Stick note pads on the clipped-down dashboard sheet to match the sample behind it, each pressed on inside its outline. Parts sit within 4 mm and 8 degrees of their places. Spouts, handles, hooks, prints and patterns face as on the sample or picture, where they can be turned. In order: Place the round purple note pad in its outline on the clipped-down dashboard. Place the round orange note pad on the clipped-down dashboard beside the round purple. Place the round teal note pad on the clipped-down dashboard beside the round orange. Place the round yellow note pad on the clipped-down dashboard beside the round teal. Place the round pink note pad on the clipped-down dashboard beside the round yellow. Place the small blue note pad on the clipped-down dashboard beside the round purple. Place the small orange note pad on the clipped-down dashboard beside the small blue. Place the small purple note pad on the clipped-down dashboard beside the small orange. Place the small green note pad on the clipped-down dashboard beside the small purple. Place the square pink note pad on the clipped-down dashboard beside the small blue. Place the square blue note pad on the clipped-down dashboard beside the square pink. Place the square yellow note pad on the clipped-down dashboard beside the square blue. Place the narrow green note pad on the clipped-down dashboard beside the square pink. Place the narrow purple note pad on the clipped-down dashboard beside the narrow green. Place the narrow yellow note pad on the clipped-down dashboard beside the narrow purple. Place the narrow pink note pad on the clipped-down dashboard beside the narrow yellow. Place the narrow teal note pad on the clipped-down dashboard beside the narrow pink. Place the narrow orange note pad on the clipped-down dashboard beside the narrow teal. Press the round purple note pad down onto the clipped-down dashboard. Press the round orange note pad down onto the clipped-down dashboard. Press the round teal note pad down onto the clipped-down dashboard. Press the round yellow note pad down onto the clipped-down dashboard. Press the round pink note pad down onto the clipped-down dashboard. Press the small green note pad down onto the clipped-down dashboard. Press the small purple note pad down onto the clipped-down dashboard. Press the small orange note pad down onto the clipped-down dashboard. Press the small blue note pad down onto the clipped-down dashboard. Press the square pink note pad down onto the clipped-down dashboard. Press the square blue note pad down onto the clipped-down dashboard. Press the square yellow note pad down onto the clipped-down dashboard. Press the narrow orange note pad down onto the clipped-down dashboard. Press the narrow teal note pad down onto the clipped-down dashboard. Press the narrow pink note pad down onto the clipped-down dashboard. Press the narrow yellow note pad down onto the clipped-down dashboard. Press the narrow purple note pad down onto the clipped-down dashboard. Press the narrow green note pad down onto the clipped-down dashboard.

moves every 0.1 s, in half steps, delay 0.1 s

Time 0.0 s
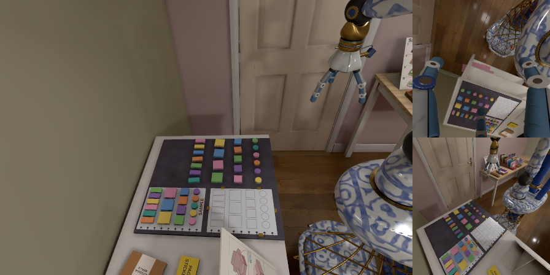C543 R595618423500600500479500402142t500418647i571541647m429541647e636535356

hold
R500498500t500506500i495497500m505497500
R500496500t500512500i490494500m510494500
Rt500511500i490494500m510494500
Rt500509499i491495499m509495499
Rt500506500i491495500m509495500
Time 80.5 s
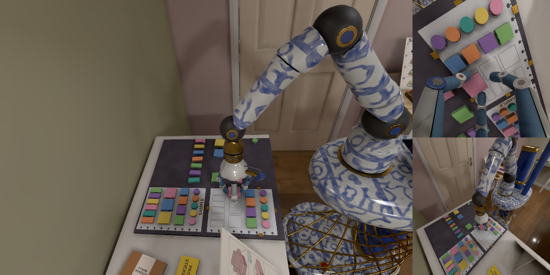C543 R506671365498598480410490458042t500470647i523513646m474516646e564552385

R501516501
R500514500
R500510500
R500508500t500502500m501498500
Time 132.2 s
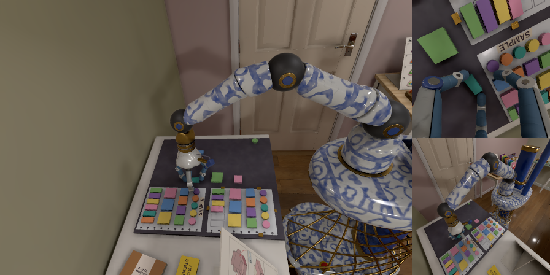C543 R468675383500598480413490452051t500466646i528517647m471517646e542578392

hold
Rt500501500i498499499m502498499
Rt500502500
R501502499
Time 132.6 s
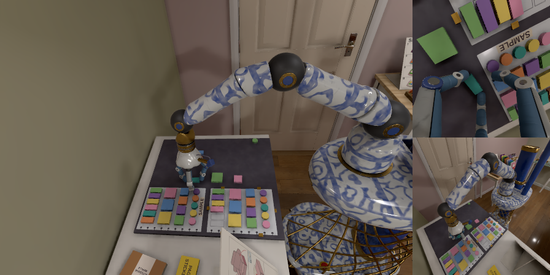C543 R468675383500598480413490451047t500466646i525515646m473516646e542578392

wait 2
R499500499
R499496499
R501492499
R501484499t500502500
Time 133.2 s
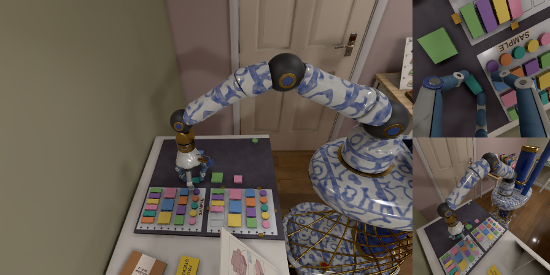C543 R468674382500598480413490451046t500467646i525514646m473516646e542578392

R503476494500502500500i499499500
R509476481m501499500
R520480464500502500500
R534486444500504500500m502499500
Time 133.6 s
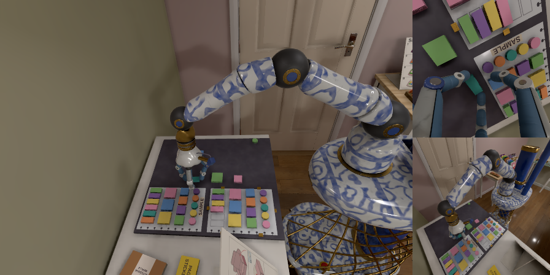C543 R470670380500598480413490452045t500468646i524514646m473516646e543575391

R543490425500504500500i499500500
R550494412500504500500
R551500408500504500500t500502500
R550504412499504499500
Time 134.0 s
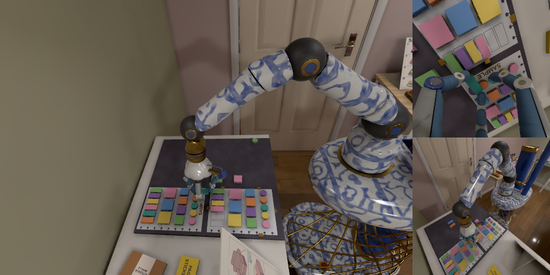C543 R479669363499598480411490455044t500468646i523514646m473516646e549566384

R545504424499504499500m502498500
R534506441i499499500
R524506457500502500500
R515504473t500502499
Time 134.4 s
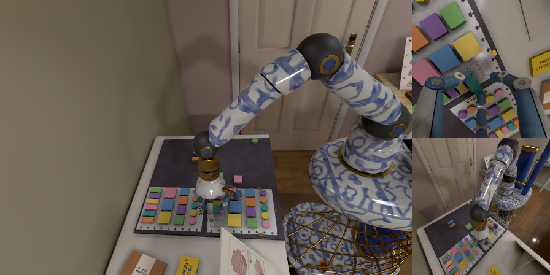C543 R488670348499598480410490457043t500468647i523513646m474516647e554562377

R508504486
R503502494
R501502499t500502500
hold
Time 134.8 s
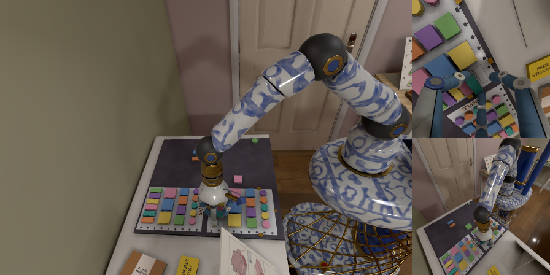C543 R490671345499598480410490458042t500469646i522513646m474516647e554561375

hold
hold
R501508501500502500500
R500514503
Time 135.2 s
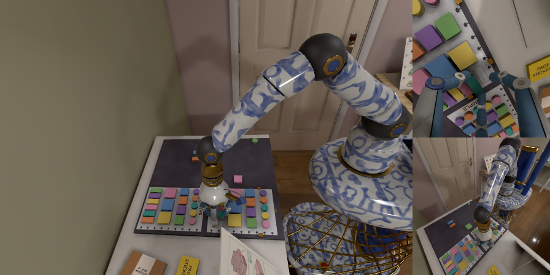C543 R490671345498598480410490458042t500469647i522513646m474516647e554561375

R500516503
R500514500
R500512500
R500508500t500501499m501498499
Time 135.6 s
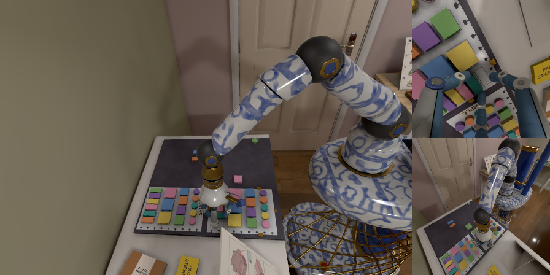C543 R490674345498598480410490459042t500469647i522513646m474516647e553563375

Rt500501500m500499500
R500500500t500499500m499500500
Rt500498500i501501500m498501500e504498493
Rt500498500i502501500m498501500
Rt500497500i503502500m497501500
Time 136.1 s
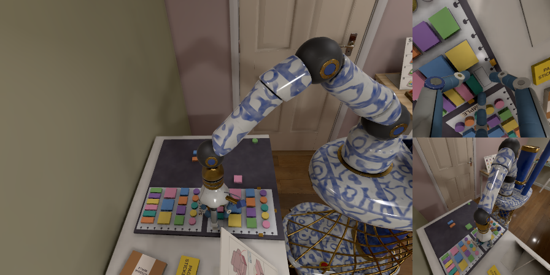C543 R490675345498598480410490458044t500468647i522513646m473517646e553563374

Rm498501500
Rm499500500
hold
R500496500t500498501
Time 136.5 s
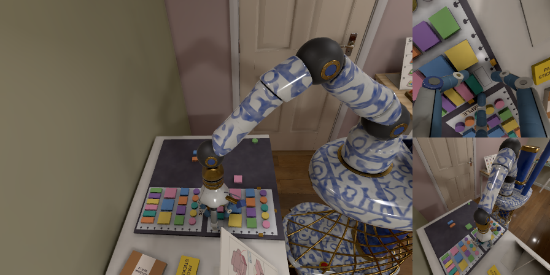C543 R490675345498598480410490459049t500466646i525515646m471518646e553563374

R499490501
R497484500t500501500i503501500
R497482500t500498499i506503500m497501500
R496482504i506504500
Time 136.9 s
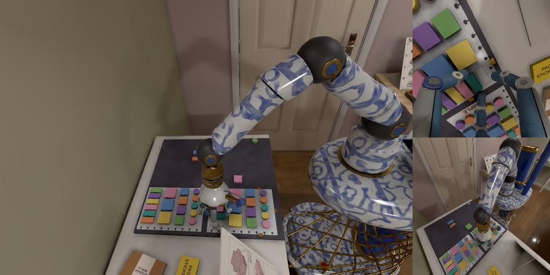C543 R490673346498598480410490458050t500464647i525515646m471518646e554562374

R496482513t500498500i505503501
R492486529497498500500
R487490546497496500500
R481494567499494499500
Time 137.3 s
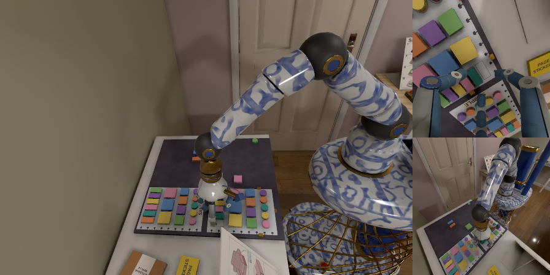C543 R488669348498598480410490458058t500462647i532519646m468519646e554561376

R478496584500494500500
R474496597499494501500
R473496601497494500500
R470498604499494499500
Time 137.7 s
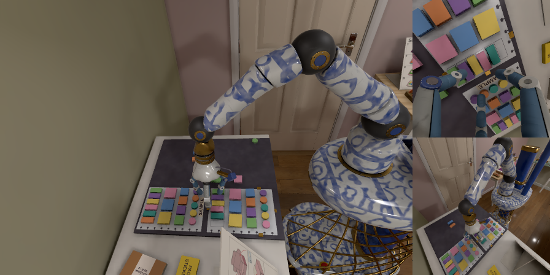C543 R484668365499598478412489454059t500462647i532519647m468519646e552563385

R470502604499494499500
R472502603497494500500
R473504601499494501500
R474506594499494501500
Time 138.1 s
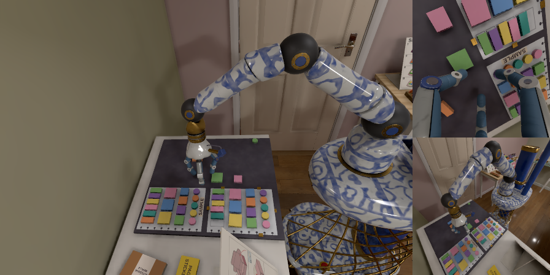C543 R477668387501597476414489450059t500462647i532519647m468519646e548568397

R477506583500494500500
R482506563500494500500
R488506544499496501500
R494504527
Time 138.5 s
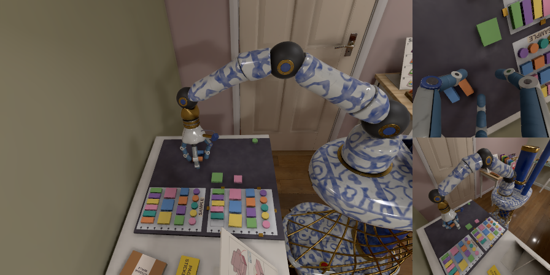C543 R473669404502597476416488447059t500462647i532519647m468519646e545577405

R495504514500498500500
R497502506
hold
hold
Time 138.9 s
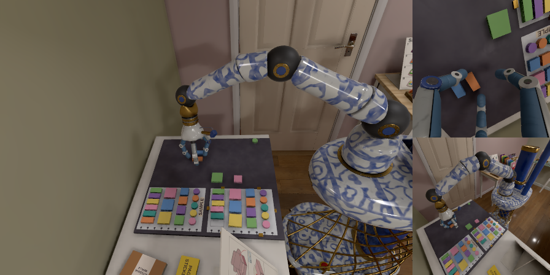C543 R471670409502597475417488445059t500462647i532519647m468519646e543580408

R500500500
hold
hold
R499508499500504500500
R499516499500506500500
